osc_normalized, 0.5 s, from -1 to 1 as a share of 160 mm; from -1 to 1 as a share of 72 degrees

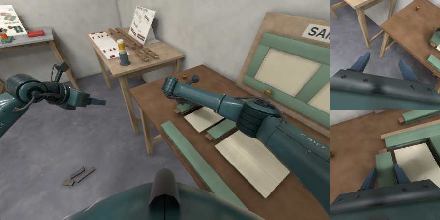R 630 -150 45, 40 -61 -68, -84 -55 -1, 49. L 525 285 140, 64 -30 -71, -43 -90 0, 81. Base. Head 0 45. Camera 111 0 489, 71 0 -70, 0 -100 0

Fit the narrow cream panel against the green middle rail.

[-0.116, -0.104, -0.080, 0.000, 0.000, 0.000, 0.30, 0.000, 0.000, 0.000, 0.000, 0.000, 0.000, -0.47, 0.000, 0.000, 0.000, 0.000, 0.000]
